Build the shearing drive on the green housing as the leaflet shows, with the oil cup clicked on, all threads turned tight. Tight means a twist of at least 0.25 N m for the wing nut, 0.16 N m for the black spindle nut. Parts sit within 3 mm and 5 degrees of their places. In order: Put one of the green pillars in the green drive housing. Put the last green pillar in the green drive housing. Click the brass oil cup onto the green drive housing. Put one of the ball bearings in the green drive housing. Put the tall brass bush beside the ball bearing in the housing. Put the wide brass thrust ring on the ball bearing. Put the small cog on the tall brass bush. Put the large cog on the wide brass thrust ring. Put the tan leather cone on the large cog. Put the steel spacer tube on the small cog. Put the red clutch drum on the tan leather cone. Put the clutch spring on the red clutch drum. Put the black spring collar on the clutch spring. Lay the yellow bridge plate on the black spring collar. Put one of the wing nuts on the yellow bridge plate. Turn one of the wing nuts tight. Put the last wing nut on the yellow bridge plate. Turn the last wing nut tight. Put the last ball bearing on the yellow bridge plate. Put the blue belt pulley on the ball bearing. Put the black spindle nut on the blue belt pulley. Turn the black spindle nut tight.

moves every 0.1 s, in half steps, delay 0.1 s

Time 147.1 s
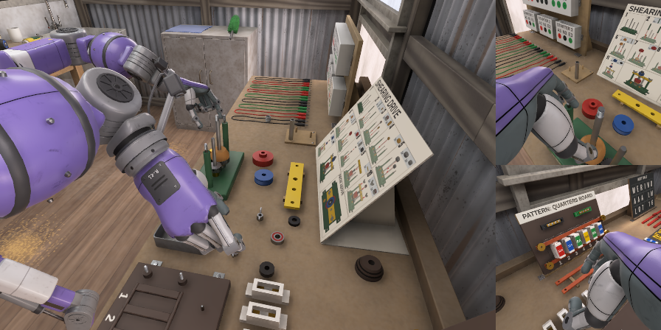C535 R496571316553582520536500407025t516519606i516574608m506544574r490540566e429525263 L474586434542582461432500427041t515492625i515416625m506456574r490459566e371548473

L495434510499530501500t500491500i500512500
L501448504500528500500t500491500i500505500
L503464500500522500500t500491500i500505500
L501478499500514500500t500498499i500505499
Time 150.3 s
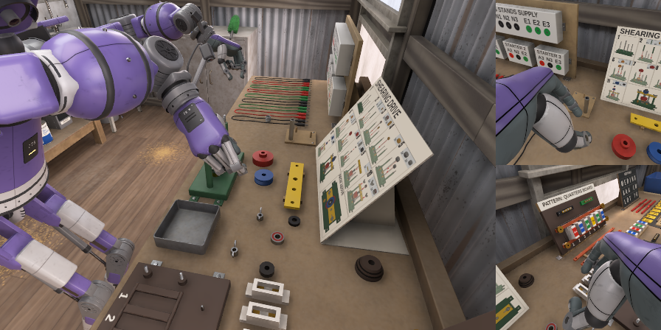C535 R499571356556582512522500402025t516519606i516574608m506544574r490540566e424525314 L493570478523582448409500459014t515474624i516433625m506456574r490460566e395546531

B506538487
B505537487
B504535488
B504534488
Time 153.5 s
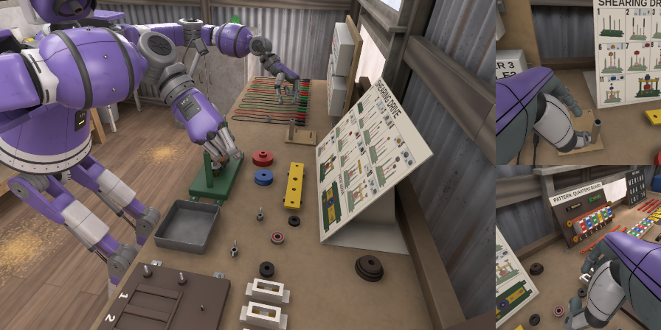C535 R496571366555582515527500404025t516519606i516574608m506544574r490540566e406530333 L538598486493582443401500512014t515474624i516433625m506456574r490460566e449553547

L515514489
hold
hold
hold
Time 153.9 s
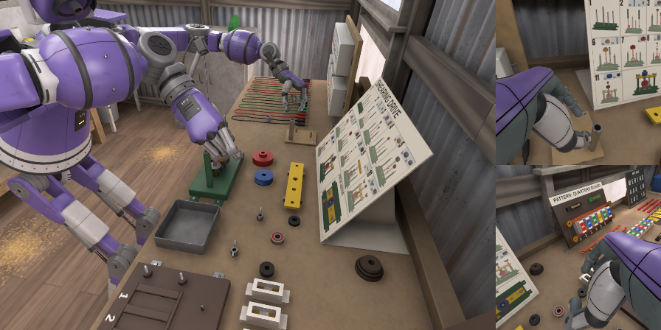C535 R496571366555582515527500404025t516519606i516574608m506544574r490540566e407530333 L542602483489582443402500518014t515474624i516433625m506456574r490460566e454556541

L499506493
L496516481
L494528470
L494532467
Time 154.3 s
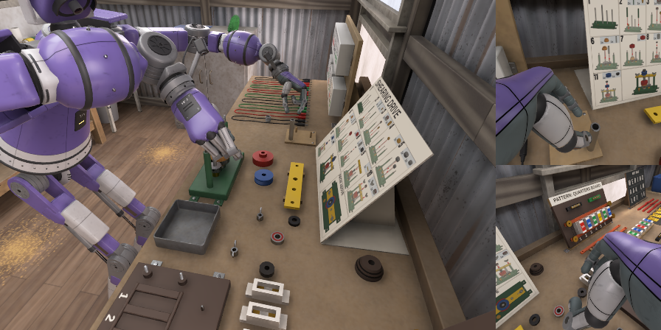C535 R496571366555582515527500404025t516519606i516574608m506544574r490540566e407530333 L542604481489582444402500518014t515474624i516433625m506456574r490460566e454556540

L495530474
L496524487t500497500i500503500
L499518496t500495500i500505500
L499518499
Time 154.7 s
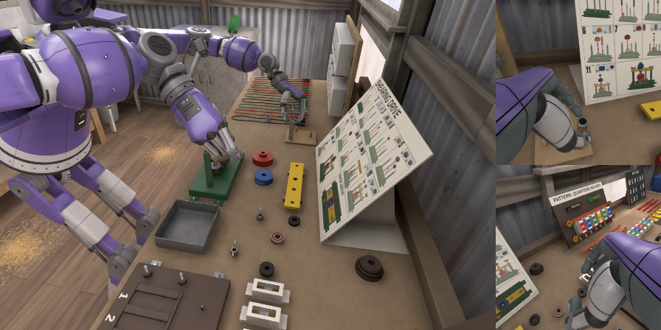C535 R496571366555582515527500404025t516519606i516574608m506544574r490540566e407530333 L541610476489582444402500518014t515473624i516433625m506456574r490460566e455559539

L500512500t500496500i500505500
Lt500496500i500505500
Li500505500
Lt500500499i500502500
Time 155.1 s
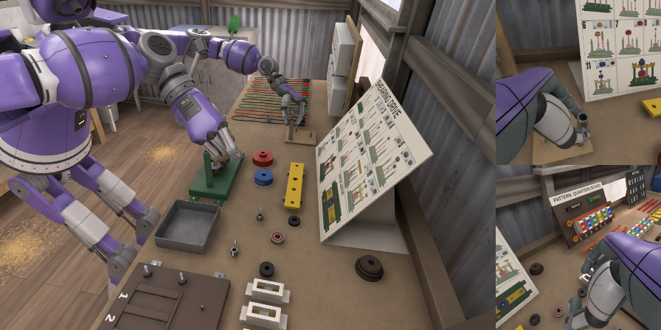C535 R496571366555582515527500404025t516519606i516574608m506544574r490540566e407530333 L541612476490582444402500518006t515468624i516439626m506456574r490460566e455560539

Lt500496499i501505498m500500499r500500499
Lt501491497i502509496m500500497r500500497
Lt501488497i502511496
Lm500500497r500500497
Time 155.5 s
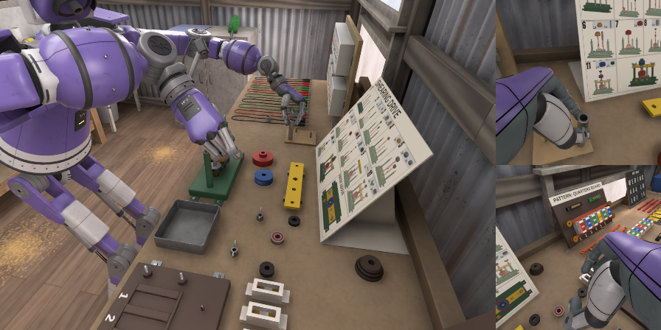C535 R496571366555582515527500404025t516519606i516574608m506544574r490540566e407530333 L541612476490582444402500518005t515468624i516441625m506456574r490460565e455560539

Lm500500497r500500497
Lm500500497
Lm500500497r500500497
L500490500m500500497r500500497
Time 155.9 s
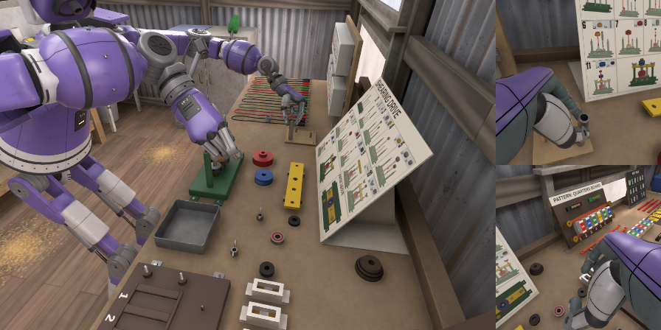C535 R496571366555582515527500404025t516519606i516574608m506544574r490540566e407530333 L541612476490582444402500518004t515467624i516441625m506456569r490460561e455560539

L500478500
L500458500m500500497r500499497
L499442499500502500500e500468506
L496428496500508500500m500500497
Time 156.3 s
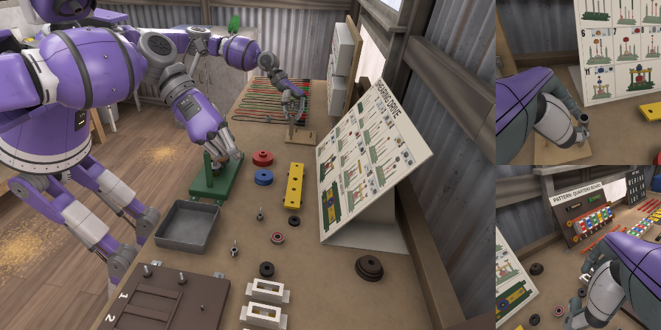C535 R496571366555582515527500404025t516519606i516574608m506544574r490540566e407530333 L541606476489582444402500518004t515467624i516441625m507456566r490459558e455558539

L489420488500516500500r500499499
L482410481500526500500
L478400474500532500500t502489497m500499498r500499499
L474394469500536500500
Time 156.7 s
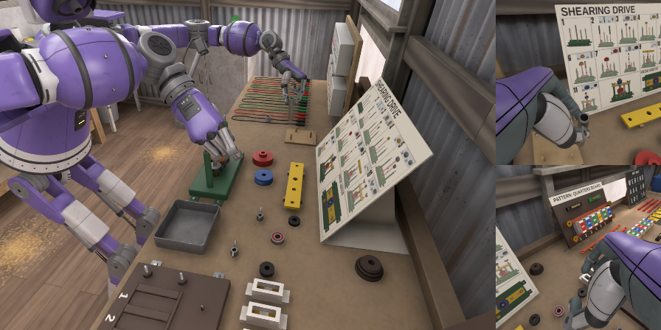C535 R496571366555582515527500404025t516519606i516574608m506544574r490540566e407530333 L538588473482582445405500531004t515467624i516441625m507456564r490458556e455552539

L471398469500538500500e519460468
L467406465500538500500e522458463
Re500494503 L462412459500540500500e520460457
L455428452500538500500
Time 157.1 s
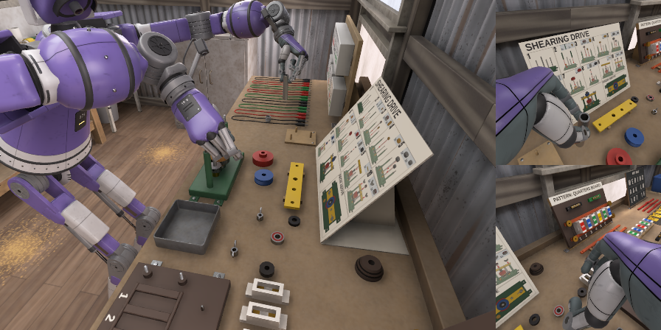C535 R496571366555582515527500404025t516519606i516574608m506544574r490540566e407531333 L531568467468582452417500556004t515467624i516441625m507455562r490457556e459544533

L449438446500538500500
L443458439501538501500
L437468433500538503500
L429482427500538500500
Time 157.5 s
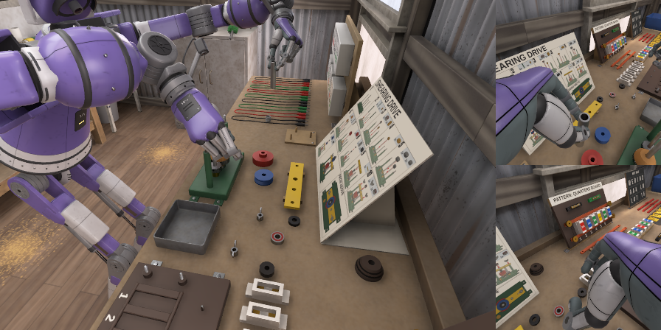C535 R496571366555582515527500404025t516519606i516574608m506544574r490540566e406529333 L519556455457582463435500576004t515467624i516441625m507455562r490457556e462539525

L423490421500538500500e509494472
L423496421500538500500e508492471
L422500420499538501500
L422510422499538501500
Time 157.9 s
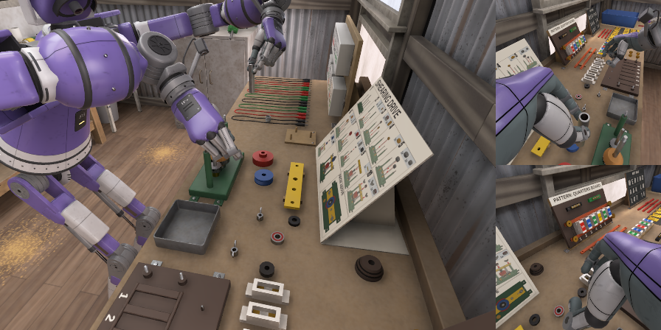C535 R496571366555582515527500404025t516519606i516574608m506544574r490540566e406530333 L503554440448582476458500591004t515467624i516441625m507455562r490457556e464537519

L426522424500536500500
L430540428500536500500
L434556433501538501500
L443566441500536503500e510530447
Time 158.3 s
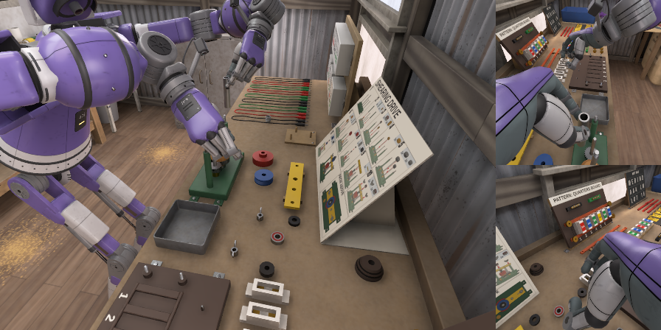C535 R496570366555582515527500404025t516519606i516574608m506544574r490540566e406530333 L488561425444582491484500599004t515467624i516441625m507455562r490457556e467540509

L452568449499532501500e506530454
L467558468500520500500
L484544485500510500500
L496520496
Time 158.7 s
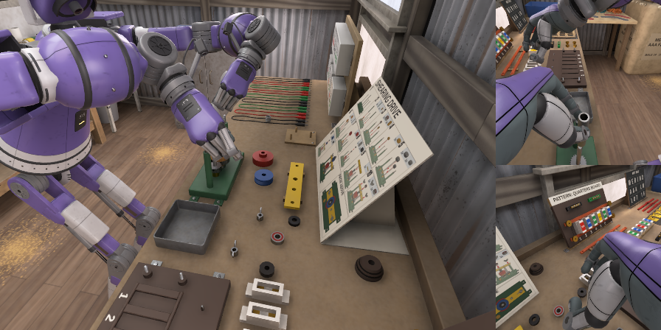C535 R496571366555582515527500404025t516519606i516574608m506544574r490540566e406530333 L479573416443582502503499600004t515467624i516441625m507455562r490457556e469547500

hold
hold
hold
L503502503
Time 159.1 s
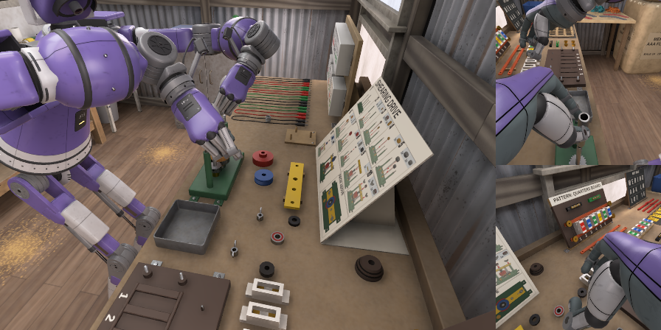C535 R496571366555582515527500404025t516519606i516574608m506544574r490540566e406530333 L479575416443582502504500600004t515467624i516441625m507455562r490457556e469548499

L504506502
L504510502
L503512500501502501500
L503510500
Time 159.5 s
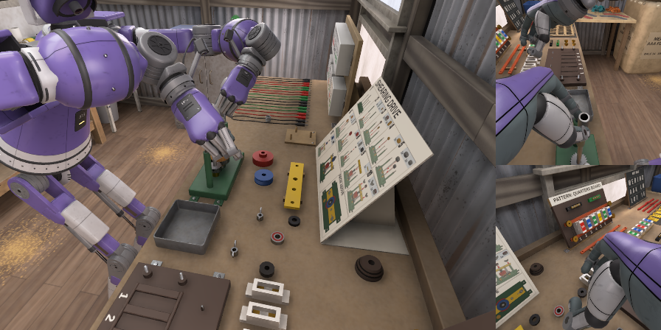C535 R496571366555582515527500404025t516519606i516574608m506544574r490540566e406530333 L479577416443582502504500600004t515467624i516441625m507455562r490457556e469549499

L500508500
L501504501
hold
hold
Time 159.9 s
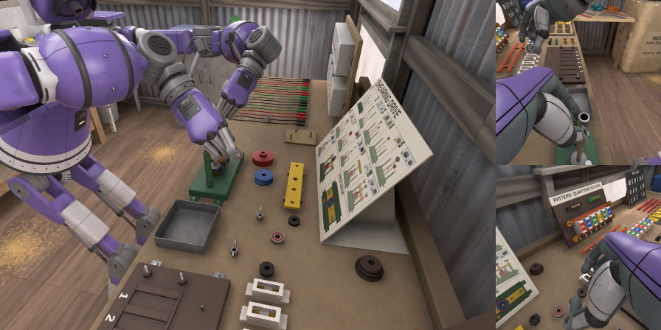C535 R496571366555582515527500404025t516519606i516574608m506544574r490540566e406530333 L480578417442581503505499600004t515467624i516441625m507455562r490457556e469550499

hold
L500512500
L500530500
L500552500
L500568500e499532501
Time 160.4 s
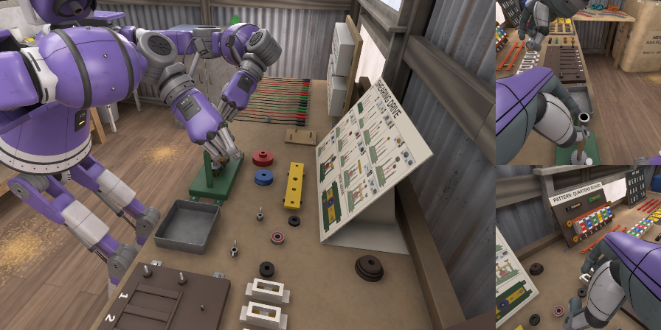C535 R496571366555582515527500404025t516519606i516574608m506544574r490540566e406530333 L480581417442582503505499600004t516467624i516441625m507455562r490457556e469551499

L500576500e496532504
L500568500
L500554500
L500530500
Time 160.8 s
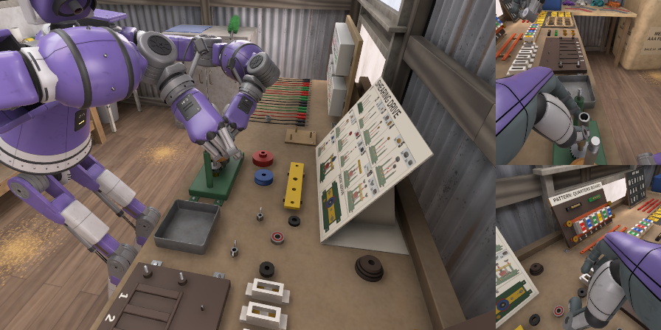C535 R496571366555582515527500404025t516519606i516574608m506544574r490540566e406529333 L480595417442581503505499600004t516467624i516441625m507455562r490457556e469558499

L500512500
hold
hold
hold
hold
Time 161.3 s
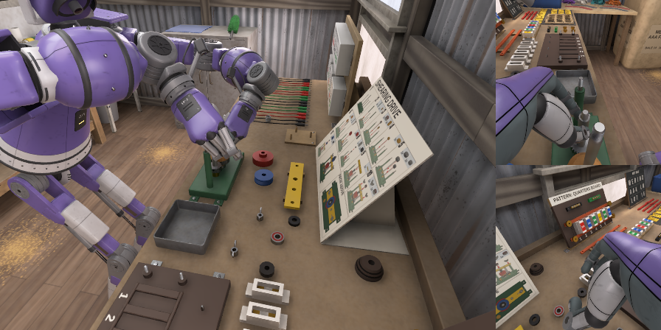C535 R496571366555582515527500404025t516519606i516574608m506544574r490540566e406529333 L480599417442581503505499600004t516467624i516441625m507455562r490457556e468560499

Lt501495499i501505499
Lt500499500i500501500
Lt500501500i500499500
Lt500502500i500499500
Lt500502500i500498500
Lt500503500i499497500
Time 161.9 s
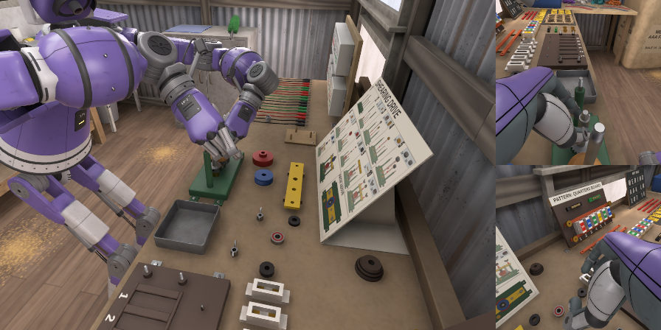C535 R496571366555582515527500404025t516519606i516574608m506544574r490540566e406529333 L480599417442581503505499600007t515469624i516439626m507455562r490457556e468560499

Lt500503500i499496500m500500501
Lm500500502r500502505
Li500498500m500501507r500503506
Lm500503507r500503507
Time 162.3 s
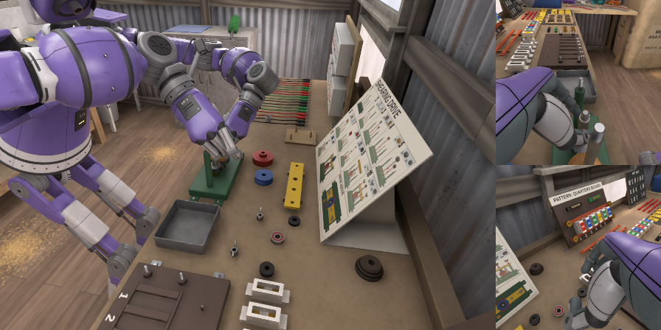C535 R496571366555582515527500404025t516519606i516574608m506544574r490540566e406529333 L480599417442581503505499600012t515472624i515435626m507455564r490459558e468560499

Li500499500m500501507r500500506
Lm499499504
Lm499499504
Lr500500501
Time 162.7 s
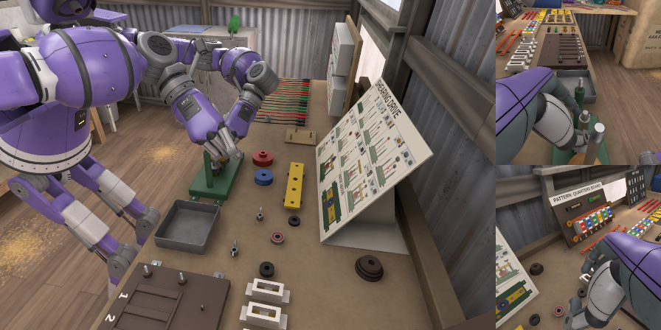C535 R496571366555582515527500404025t516519606i516574608m506544574r490540566e406529333 L480599417442581503505499600012t515472624i515434626m506456571r490460565e468560499

Lm500500502
hold
L508496500
L521492499
L534482498
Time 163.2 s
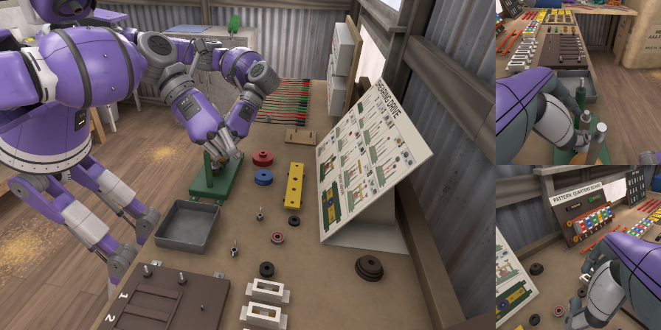C535 R496571366555582515527500404025t516519606i516574608m506544574r490540566e406529333 L481599417442581503505499600012t515472624i515434626m506456574r490460566e468560498

L541468497
L545468507500492500500t500505500i500495500
L547480521500480497500t500511500i500490500
L547502536503470494500t500516500i500485500
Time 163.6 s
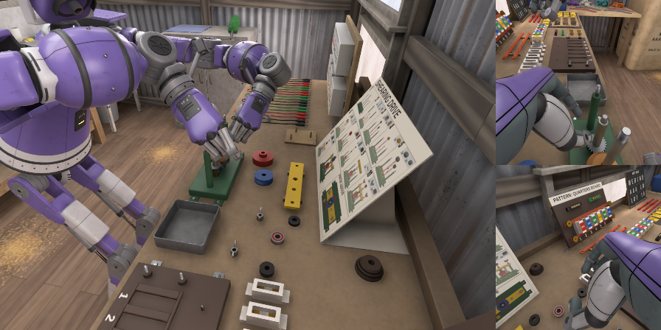C535 R496571365555582515527500404025t516519606i516574608m506544574r490540566e406529333 L489593417442581501501499600016t515474624i515432626m506456574r490460566e469557493

L538518541503466494500t500518500i500483500e496498566
L532528544503464494500t500518500i500482500
L532530544502464493500
L531530542503464494500
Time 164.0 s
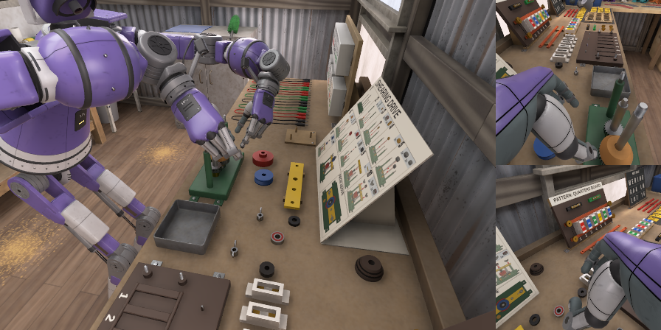C535 R496571366555582515527500404025t516519606i516574608m506544574r490540566e406529333 L497597425447584489477498597047t515495625i515410626m506456574r490460566e468557505

L531530542503462494500
L531530542503462494500
L531530542503464494500
L532530544503464494500e483496549
